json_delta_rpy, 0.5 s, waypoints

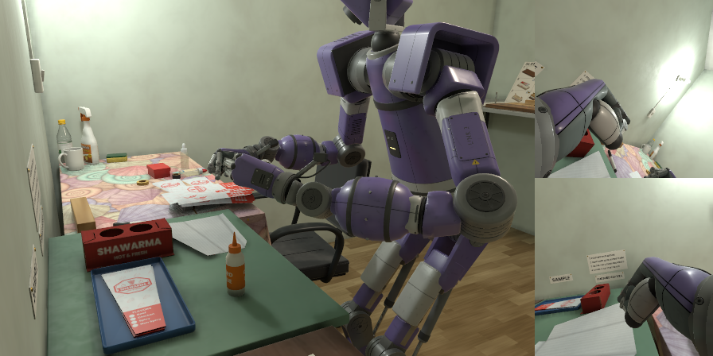R 465 -212 120, 49 69 -53, 84 -22 50, 0, tips 21 44 80, 17 48 125, 6 43 74, -10 40 67. L 466 54 234, 11 -99 0, -93 -11 -36, 0, tips 21 -44 81, 17 -48 124, 6 -44 74, -10 -40 66. Base. Camera 675 989 458, -27 -92 -27, -96 29 -1

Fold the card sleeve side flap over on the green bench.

{"right": {"position": {"x": -12.9, "y": 17.8, "z": -25.8}, "rotation": {"roll": -14.8, "pitch": 6.9, "yaw": 15.8}, "thumb": {"thumb_x": 0.0, "thumb_y": -0.1, "thumb_z": -0.2}, "index": {"index_x": -0.1, "index_y": -0.2, "index_z": -0.3}, "middle": {"middle_x": 0.1, "middle_y": 0.1, "middle_z": 0.3}, "ring": {"ring_x": 0.3, "ring_y": -0.2, "ring_z": -0.4}}, "left": {"position": {"x": 0.0, "y": 0.0, "z": -0.5}, "thumb": {"thumb_x": -0.1, "thumb_y": 0.2, "thumb_z": 0.1}, "index": {"index_x": 0.2, "index_y": 0.6, "index_z": -0.1}, "middle": {"middle_x": 0.0, "middle_y": 0.0, "middle_z": 0.5}, "ring": {"ring_x": 0.0, "ring_y": 0.0, "ring_z": -0.1}}, "base": {"forward": -0.1, "left": 0.0, "turn_left": 0.0}}
